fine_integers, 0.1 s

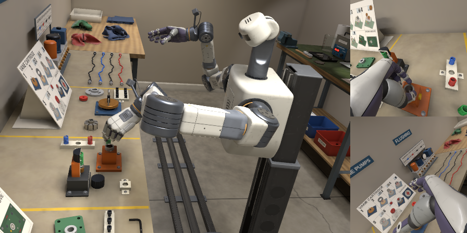R 427 -376 368, 80 49 -35, 54 -84 5, 96, tips 15 -12 123, 21 106 124, 4 106 125, -13 107 122, -28 104 102. L 540 90 106, 30 -24 -92, -67 -74 -3, 8, tips 15 -30 124, 15 -64 125, 6 -43 70, -10 -41 63, -22 -39 56. Base. Camera 362 1142 724, -4 -90 -44, -99 -1 11
42667,-37613,36771,-22632,-7144,-15933,9600,1494,-1203,12306,2112,10565,12424,394,10633,12532,-1255,10669,12162,-2815,10437,10222,54010,9005,10581,27705,-10825,5732,814,1513,-3043,12391,1549,-6371,12542,648,-4342,7042,-969,-4050,6303,-2177,-3946,5598,0,0,0

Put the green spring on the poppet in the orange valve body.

42716,-37690,36721,-22631,-7137,-15926,9600,1492,-1200,12307,2113,10562,12425,393,10631,12533,-1256,10666,12164,-2815,10434,10224,54065,4462,9788,27425,-11228,5760,1398,1519,-2596,12390,1553,-6735,12541,647,-4336,7208,-968,-4046,6452,-2183,-3952,5764,0,-4,-1
